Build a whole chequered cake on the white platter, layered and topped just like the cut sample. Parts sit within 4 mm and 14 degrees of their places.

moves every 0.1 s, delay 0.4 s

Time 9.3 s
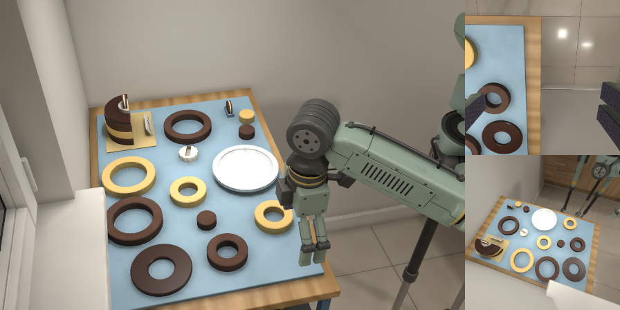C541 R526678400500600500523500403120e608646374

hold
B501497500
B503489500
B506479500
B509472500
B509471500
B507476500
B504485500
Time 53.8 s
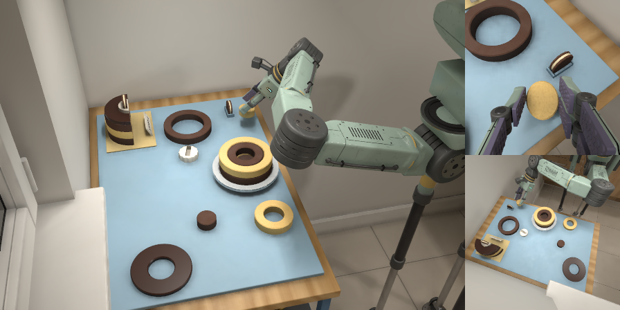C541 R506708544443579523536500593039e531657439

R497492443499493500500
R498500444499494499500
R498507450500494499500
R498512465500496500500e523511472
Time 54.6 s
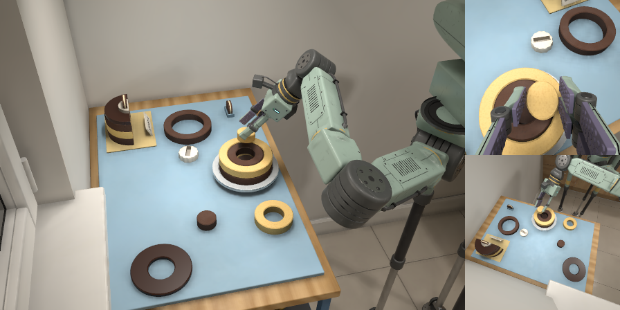C541 R504700500440579513520499598039e554661402

hold
R500501500
R500503500
R500506501
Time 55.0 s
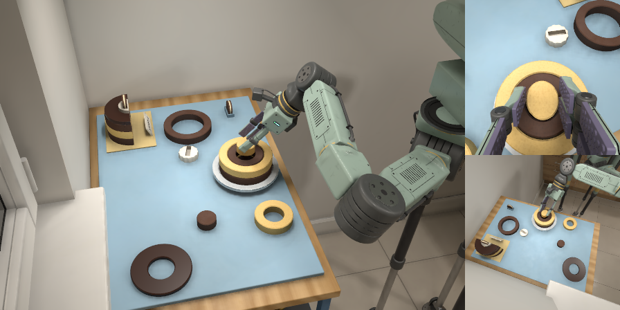C541 R504703497439579512518500598039e555662401

R500508501
R500509500
R500507500
R500505500500500500516
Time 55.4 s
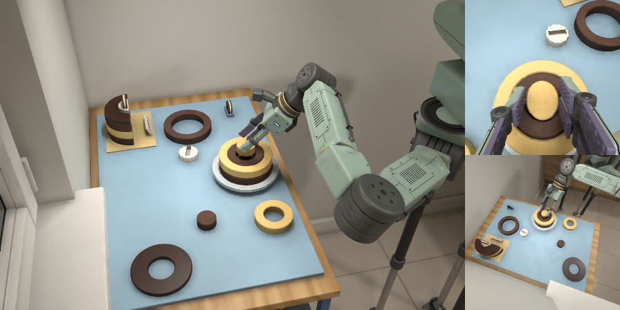C541 R504704497439579511518500598039e555662401

hold
hold
hold
hold
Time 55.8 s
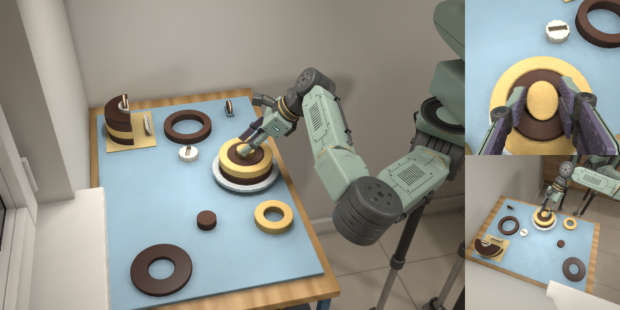C541 R504707497439579511518500598043e554664401

hold
hold
hold
R497493504500500499500
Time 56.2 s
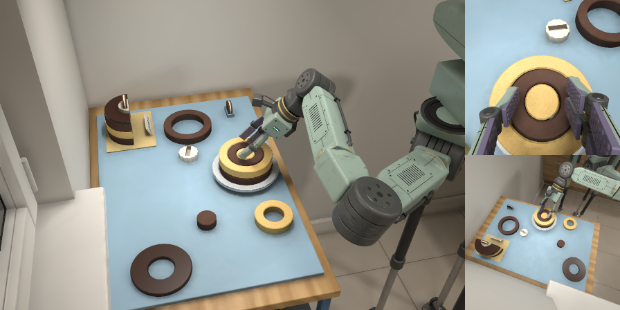C541 R504707497439579511518500598055e554664401

R493487511499501498500
R485488525499502496500
R477492538498503495479
R474497544498504494500e468491543
R473501545498505494500e470495545
R472503546498505494500e471500548
R473507546498504493500e474503547
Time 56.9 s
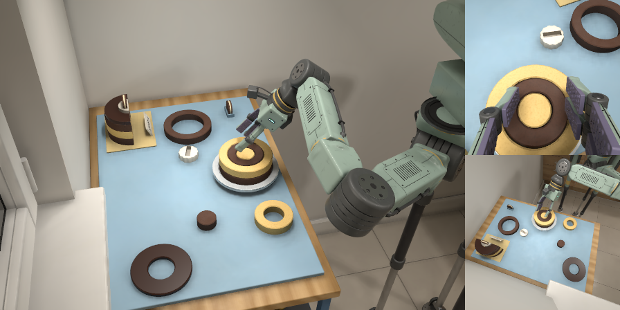C541 R498703507444582512521500598055e546660411

R473509545498504493500e477506548
R473511545499505494500e480508548
R473514545499505494500e483510549
R473516544498505494500
